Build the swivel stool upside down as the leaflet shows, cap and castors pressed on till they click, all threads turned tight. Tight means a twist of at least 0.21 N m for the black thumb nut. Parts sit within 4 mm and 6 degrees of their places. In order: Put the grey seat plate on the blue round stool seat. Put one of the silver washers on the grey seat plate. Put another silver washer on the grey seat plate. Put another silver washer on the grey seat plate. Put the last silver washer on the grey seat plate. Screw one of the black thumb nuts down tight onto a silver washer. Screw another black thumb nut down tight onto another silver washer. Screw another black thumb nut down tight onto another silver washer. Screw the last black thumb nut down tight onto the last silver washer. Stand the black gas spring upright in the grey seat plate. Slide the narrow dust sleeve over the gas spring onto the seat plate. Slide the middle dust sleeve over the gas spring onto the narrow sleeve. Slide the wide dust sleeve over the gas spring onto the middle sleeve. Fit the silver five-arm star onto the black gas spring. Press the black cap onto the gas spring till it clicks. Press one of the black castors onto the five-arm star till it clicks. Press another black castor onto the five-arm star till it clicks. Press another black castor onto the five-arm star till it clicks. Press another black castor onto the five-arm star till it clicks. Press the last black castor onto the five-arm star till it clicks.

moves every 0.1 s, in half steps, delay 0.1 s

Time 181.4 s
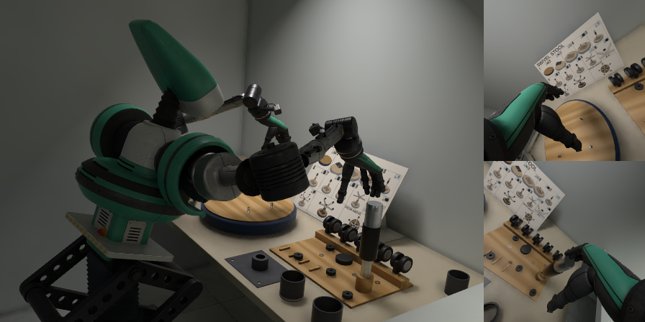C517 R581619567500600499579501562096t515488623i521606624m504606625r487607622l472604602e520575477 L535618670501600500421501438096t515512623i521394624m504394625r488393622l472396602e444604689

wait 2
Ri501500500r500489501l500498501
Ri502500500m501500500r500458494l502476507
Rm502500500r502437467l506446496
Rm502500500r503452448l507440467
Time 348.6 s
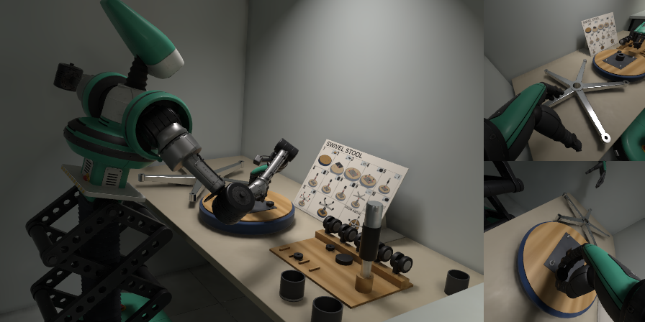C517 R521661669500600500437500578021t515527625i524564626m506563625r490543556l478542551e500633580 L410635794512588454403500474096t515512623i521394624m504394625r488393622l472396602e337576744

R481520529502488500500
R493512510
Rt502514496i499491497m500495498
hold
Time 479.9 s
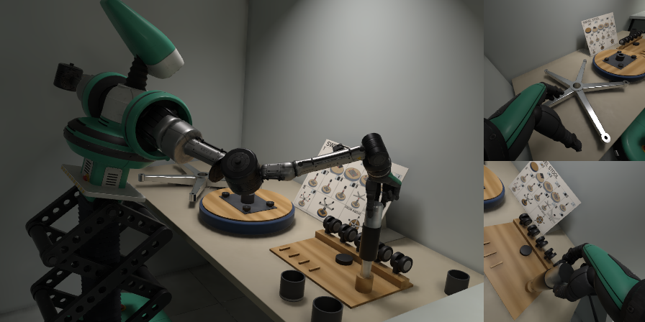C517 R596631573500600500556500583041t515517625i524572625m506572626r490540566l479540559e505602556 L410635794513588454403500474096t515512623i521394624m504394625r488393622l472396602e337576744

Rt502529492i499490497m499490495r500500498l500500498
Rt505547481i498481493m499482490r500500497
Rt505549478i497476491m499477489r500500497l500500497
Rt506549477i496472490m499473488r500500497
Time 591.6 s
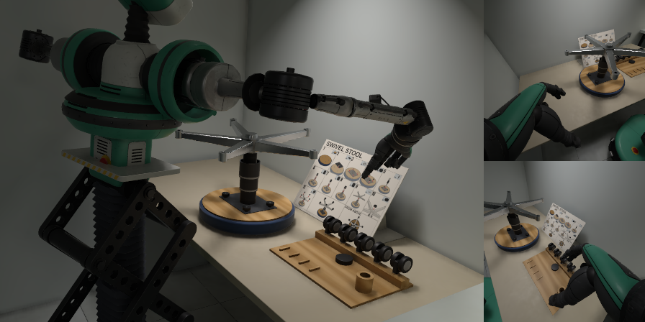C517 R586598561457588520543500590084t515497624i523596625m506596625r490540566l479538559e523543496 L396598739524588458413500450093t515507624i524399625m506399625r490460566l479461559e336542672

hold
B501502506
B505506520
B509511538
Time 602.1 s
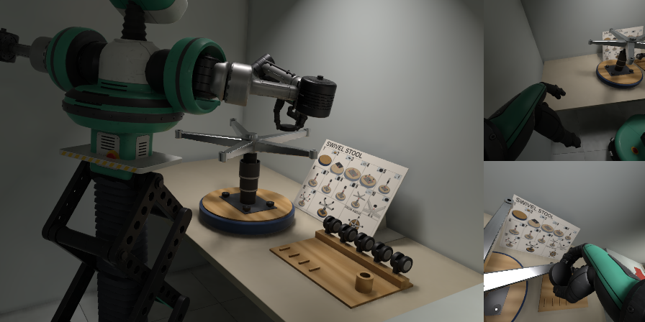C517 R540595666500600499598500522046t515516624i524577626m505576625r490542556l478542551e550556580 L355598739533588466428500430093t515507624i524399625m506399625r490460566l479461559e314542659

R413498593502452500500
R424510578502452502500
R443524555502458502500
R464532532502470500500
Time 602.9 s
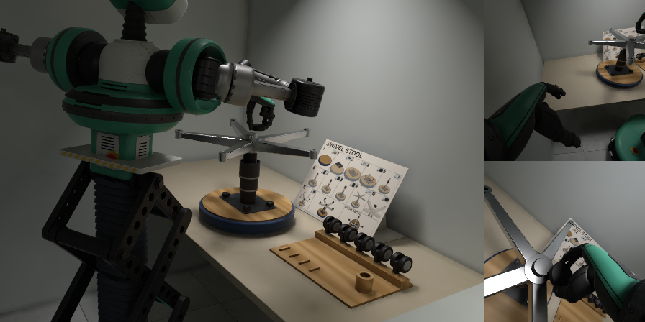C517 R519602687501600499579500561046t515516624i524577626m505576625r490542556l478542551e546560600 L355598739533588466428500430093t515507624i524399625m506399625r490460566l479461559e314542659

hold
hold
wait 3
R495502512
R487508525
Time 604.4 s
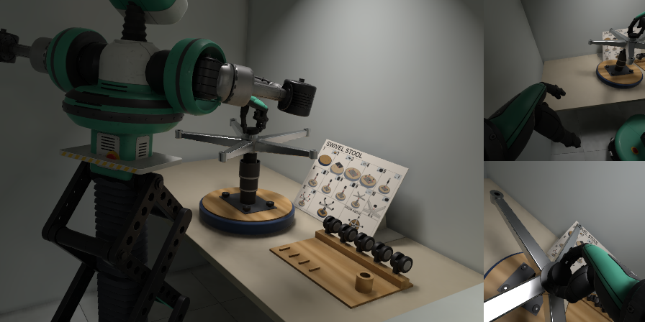C517 R514607696501600500579499561046t515516624i524577626m505576625r490542556l478542551e542562609 L355598739533588466428500430093t515507624i524399625m506399625r490460566l479461559e314542659

R500500500
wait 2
R500502498
R500504500
R500508500
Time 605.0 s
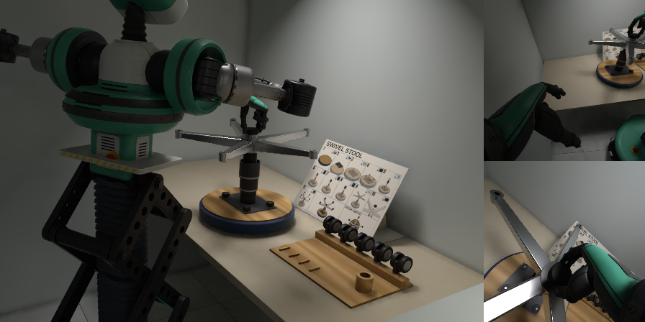C517 R514607696501600500579499561046t515516624i524577626m505576625r490542556l478542551e542562609 L355598739533588466428500430093t515507624i524399625m506399625r490460566l479461559e314542659

R500510500t504536489i497479495m501483494r499501500
R500510500
R500510500
R500510500
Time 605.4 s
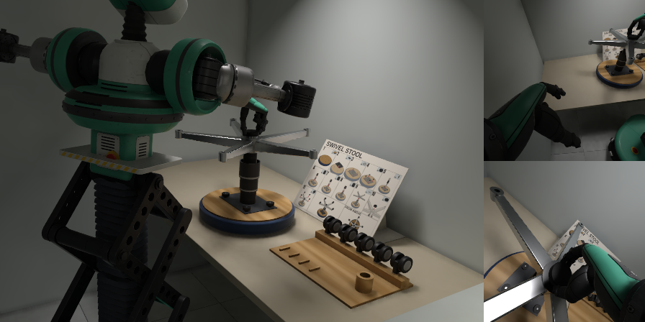C517 R514609696501600500579499561046t516516624i523577625m506576625r490543556l478542551e542563608 L355598739533588466428500430093t515507624i524399625m506399625r490460566l479461559e314542659

R500510500
R500510500
R500514498
R500518498
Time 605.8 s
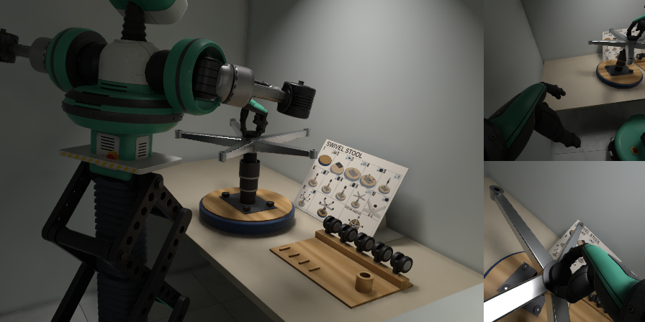C517 R514610696502600501579498561046t516516624i523577625m507576625r489543556l478542551e542564608 L355598739533588466428500430093t515507624i524399625m506399625r490460566l479461559e314542659

R500522498
R500526498
R500526498
R500500500498500500500t503537489i499481496
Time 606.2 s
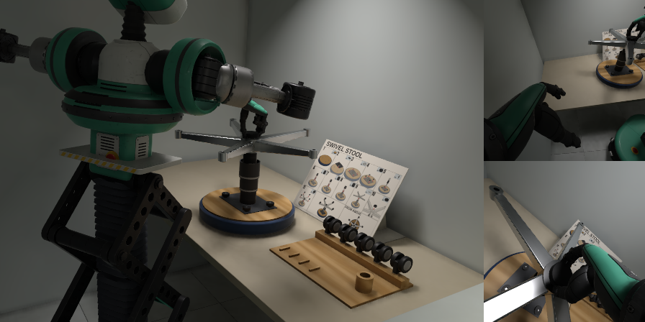C517 R514611696501600502579498561046t516516624i523577625m506575624r489543556l478542551e541564608 L355598739533588466428500430093t515507624i524399625m506399625r490460566l479461559e314542659

hold
hold
hold
hold
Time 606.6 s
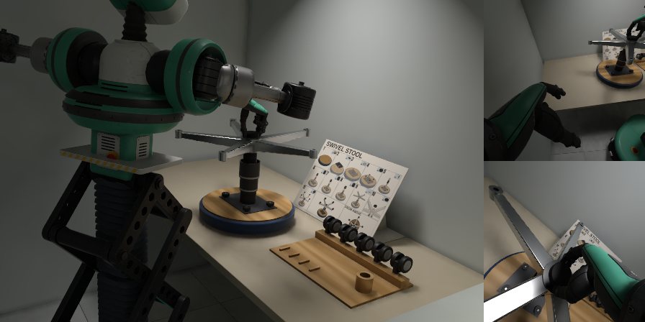C517 R514611697501600501579498561046t516516624i524577625m507576624r489543556l478542551e541564608 L355598739533588465428500430093t515507624i524399625m506399625r490460566l479461559e314542659

hold
hold
R498504500t501523495i499488498m499490497
R498504498498498500500t500504500i500498500m500498500
Rt500499500i500501500m500501500
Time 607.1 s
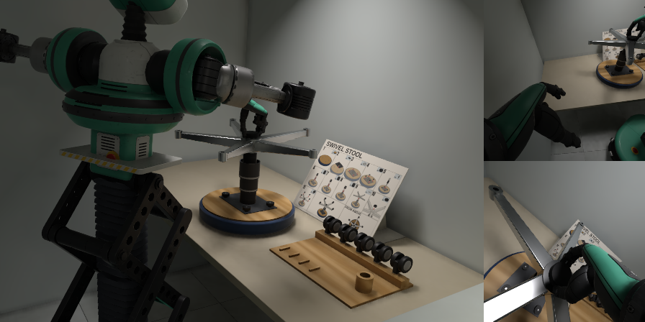C517 R514611696502600501579498561046t516515624i524577625m506576624r489543556l478542551e541564608 L355598739533588466428500430093t515507624i524399625m506399625r490460566l479461559e314542659

R500500498t500499500i500501500m501501500
R500488498t500499500i500502500m500502500
R504470496t500498500i500502500m500502500
R521454479502502498500t500493500i500507500m500507500r500499502l500499502
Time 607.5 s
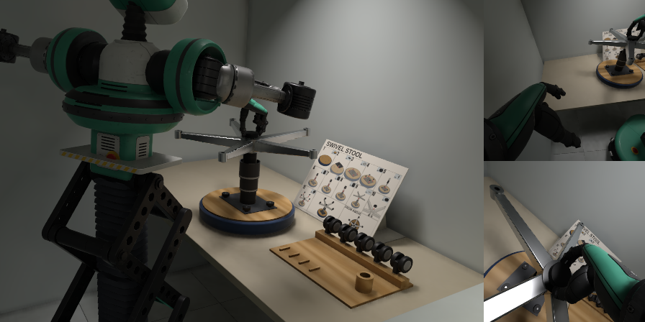C517 R514609696501600500579499562052t516513624i524580625m507579625r489543556l478542551e542564608 L355598739533588465428500430093t515507624i524399625m506399625r490460566l479461559e314542659

R540446460504502496500t500493500i500509500m500509500r501497504l500499503
R561440439504502494500t499496500i500505500m500506501r500498506l501498506
R576442428504502492500r500499504l501499504e533466410
R588450425506502492500i500499500l500500503e529464396
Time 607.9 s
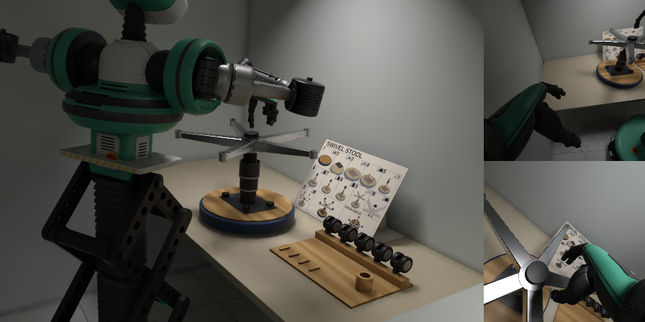C517 R524598687505600503580494560066t515506624i524587625m507587625r490540561l478540555e546560599 L355598739533588465428500430093t515507624i524399625m506399625r490460566l479461559e314542659

R595460429506502494500t500501500r500500502l500500502
R603474433504502496500r500500502
R611486438502502496500r500500502
R615498446r500500502l501500501
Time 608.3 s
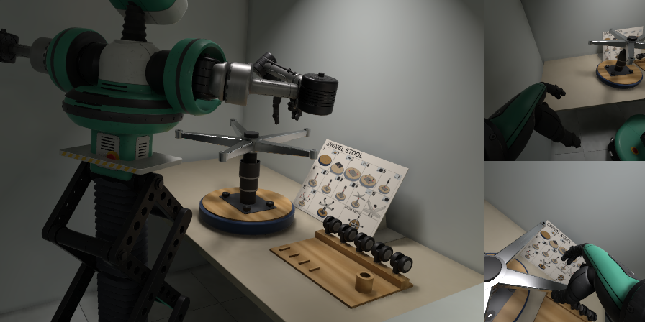C517 R545591672509599506580489559065t515507624i524587625m507587626r490540564l478540558e551554577 L355598739533588465428500430093t515507624i524399625m506399625r490460566l479461559e314542659

R618506450502502496500r500500502
R614522452
R608538452504502496500l500499501
R596560451504502494500
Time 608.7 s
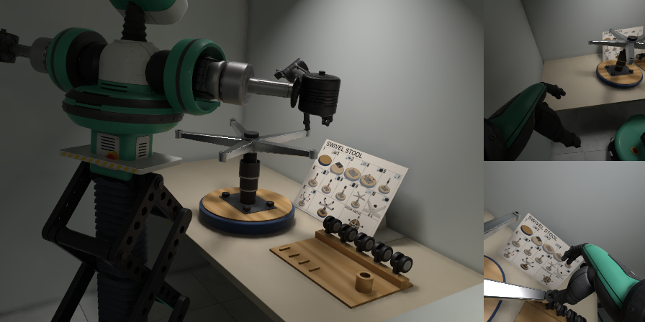C517 R569594662511599507580487558065t515507624i524587625m507587626r490540566l479540559e549551559 L355598739533588466428500430093t515507624i524399625m506399625r490460566l479461559e314542659

R584578450506502492500
R568594452508504492500
R552606455507504490500
R536616458505504490500
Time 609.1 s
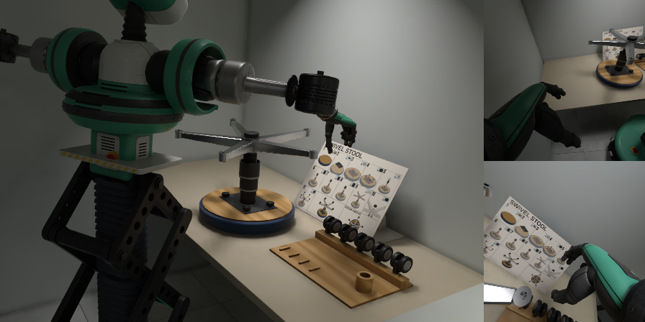C517 R586611652516598510581481556065t515507624i524587625m507587626r490540566l478539560e546550550 L355598739533588466428500430093t515507624i524399625m506399625r490460566l479461559e314542659

R524622461505504490500
R516624463508504492500
R512624463508504492500
R512624463505504490500
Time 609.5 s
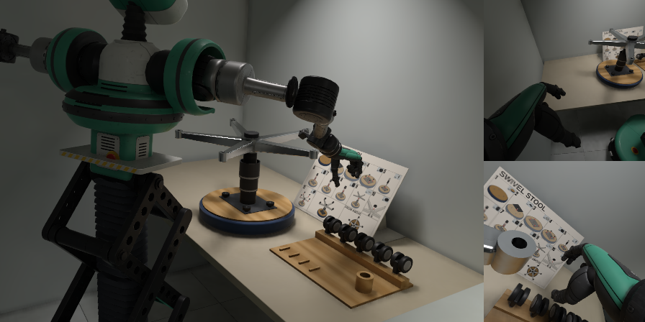C517 R592636644523596514580473553065t515507624i524587625m507587626r490540566l478539560e546553550 L355598739533588466428500430093t515507624i524399625m506399625r490460566l479461559e314542659

R510622465505502490500e506542536
R508612470506502492500e502546534
R509594476506502492500e498548530
R505572480e497542526
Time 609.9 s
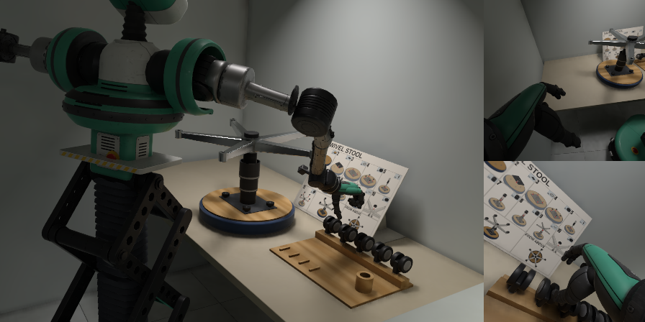C517 R594660637529594517579466551065t515507624i524587625m507587626r490540566l478539560e547562556 L355598739533588466428500430093t515507624i524399625m506399625r490460566l479461559e314542659

R503544490504502496500
R500520498502502498500
hold
hold
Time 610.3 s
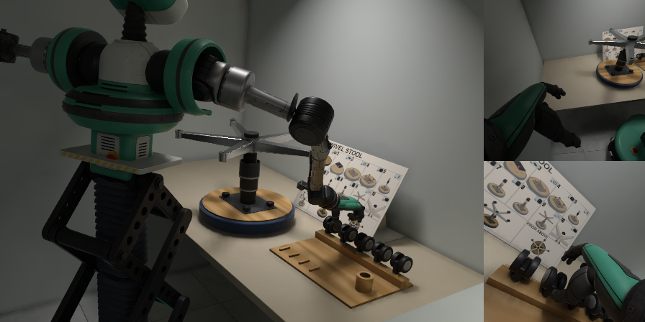C517 R595669635531593519579463550065t515507624i524587625m507587626r490540566l478539560e546568560 L355598739533588466428500430093t515507624i524399625m506399625r490460566l479461559e314542659

hold
hold
R500514500502498500500
R500528500502496500500
R500534500
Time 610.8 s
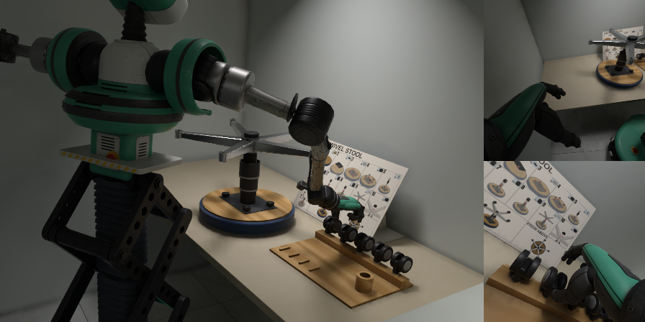C517 R595669636531593519579463550065t515507624i524587625m507587626r490540566l478539560e546569561 L355598739533588466428500430093t515507624i524399625m506399625r490460566l479461559e314542659

R500530500
R500518500
hold
hold
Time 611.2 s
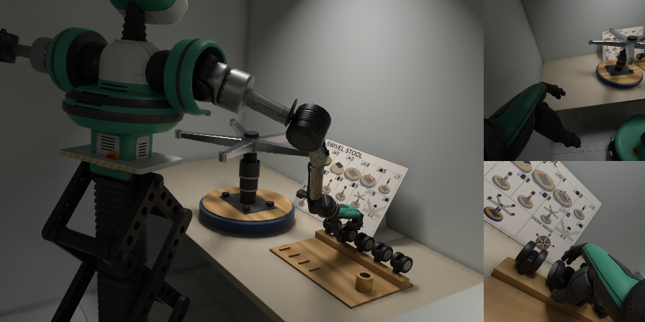C517 R595676636531593520578463551065t515507624i524587625m507587626r490540566l478539560e545573563 L355598739533588466428500430093t515507624i524399625m506399625r490460566l479461559e314542659

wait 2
Rt500503500i500497500m500497500
Rt500508500i500492500m500492500
Rt500512500i500488500m500488500
Rt500511500i500488500m500488500
Rt500499500i500495500m500494500
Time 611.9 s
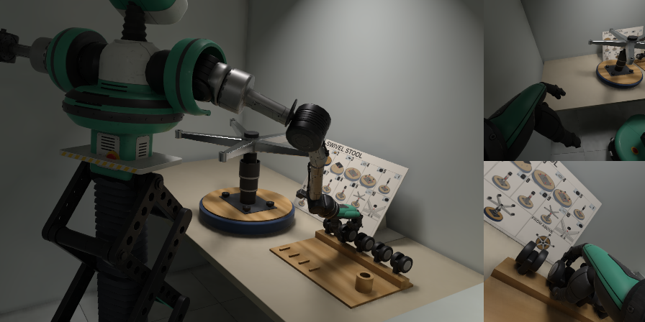C517 R595676636531593520578463551052t515513625i524579625m507579626r490540566l478539560e545573563 L355598739533588466428500430093t515507624i524399625m506399625r490460566l479461559e314542659

Rt501519497i499492499m499492497r500500499l500500499
Rt503539489i498484496m499484493r500500497l501500497
Rt505553479i497476493m499477490
Rt505551480r500500497l501501497
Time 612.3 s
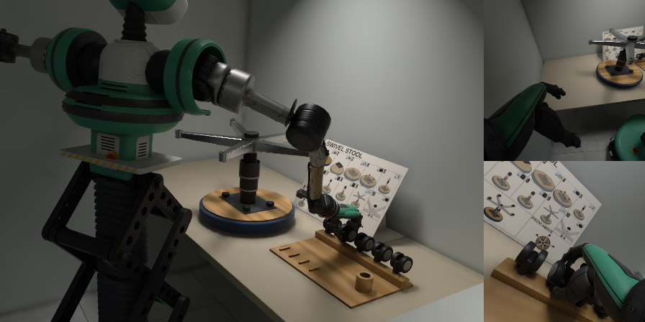C517 R595675636531593520578463551048t515514624i524576626m506577625r490540565l479539558e545573563 L355598739533588466428500430093t515507624i524399625m506399625r490460566l479461559e314542659

Rt506552479i498473492m499473490r500500497l501501497
hold
Rr500500497l500500498
R502502500
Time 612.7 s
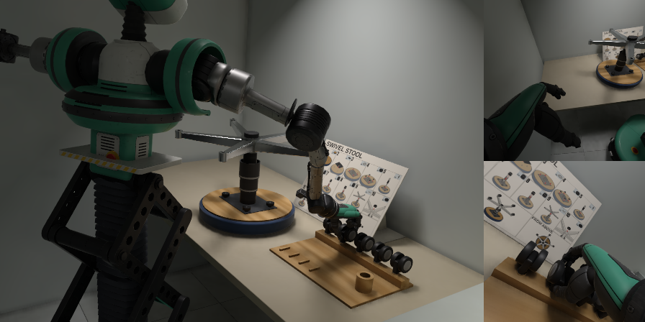C517 R594675636531593520578463551046t515515625i524575625m507576625r490540561l479540555e545573563 L355598739533588466428500430093t515507624i524399625m506399625r490460566l479461559e314542659

R502500500t506552478i497474493r500501497l500500498
R502488500
R502474502
R500460504t505546483i498478494m498477492r500501498l500501499
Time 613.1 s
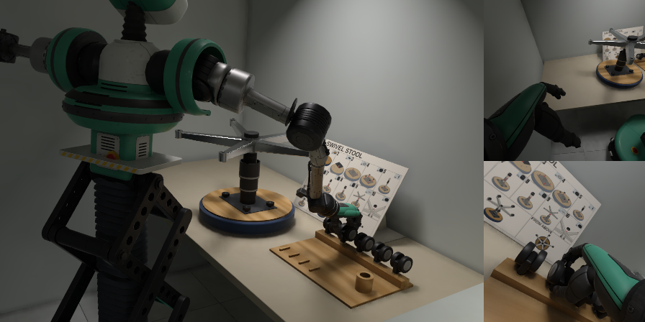C517 R595674636531593520578463551046t515515625i524575625m507576625r490541558l479540552e545572563 L355598739533588465428500430093t515507624i524399625m506399625r490460566l479461559e314542659

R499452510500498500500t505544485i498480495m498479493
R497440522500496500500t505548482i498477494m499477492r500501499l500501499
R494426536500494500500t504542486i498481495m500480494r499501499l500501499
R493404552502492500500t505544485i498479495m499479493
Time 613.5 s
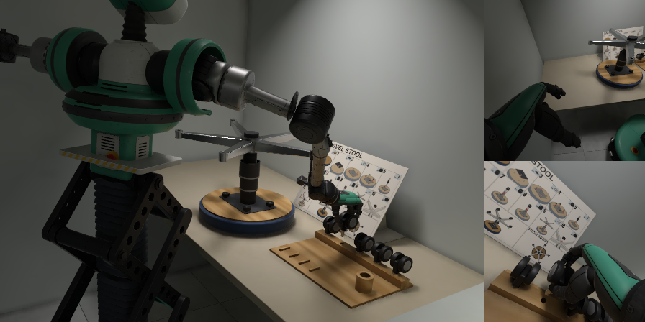C517 R594663639531593520577463552046t515515625i524575625m507576625r490542556l478541551e546567559 L355598739533588466428500430093t515507624i524399625m506399625r490460566l479461559e314542659

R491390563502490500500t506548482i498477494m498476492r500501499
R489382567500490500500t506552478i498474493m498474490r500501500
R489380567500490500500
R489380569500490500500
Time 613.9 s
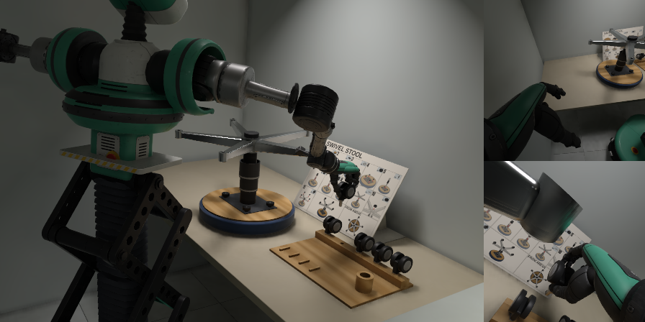C517 R592640652530593522574463557046t515515625i523575625m506576625r490543556l478542551e547559556 L355598739533588466428500430093t515507624i524399625m506399625r490460566l479461559e314542659

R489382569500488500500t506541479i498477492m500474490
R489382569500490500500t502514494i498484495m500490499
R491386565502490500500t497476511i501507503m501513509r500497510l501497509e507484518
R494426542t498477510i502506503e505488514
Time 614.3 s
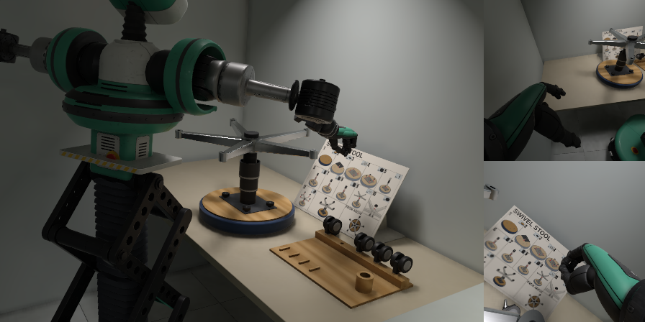C517 R591618664528593524570463561000t518553614i522558622m505548617r490543556l478542551e548555556 L355598739533588466428500430093t515507624i524399625m506399625r490460566l479461559e314542659

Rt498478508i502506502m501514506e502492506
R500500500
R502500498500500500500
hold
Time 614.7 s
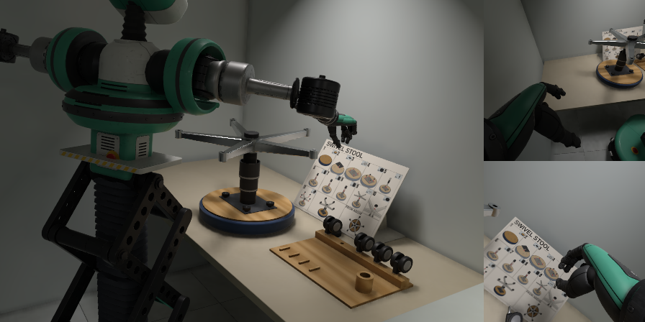C517 R590609670528593525568462563019t515530624i524564625m506564625r490540566l479539559e549553559 L355598739533588465428500430093t515507624i524399625m506399625r490460566l479461559e314542659

hold
R506486500500502500500t500496500i500504500m500504500
R514478497500504500500t500491500i500510500m500510500
R513496475500506500500t500486500i500514500m500514500
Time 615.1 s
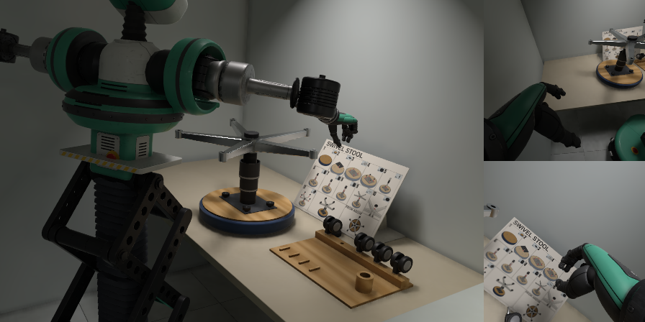C517 R591607670528593525569462562025t515527624i524566625m506567625r490540566l479539560e549553559 L355598739533588466428500430093t515507624i524399625m506399625r490460566l479461559e314542659

R506526452500508500500t500483500i500516500m500516500
R493558434500506500500t500487500i500513500m500512500
R480582431500504500500t500492500m500507500
R475600437
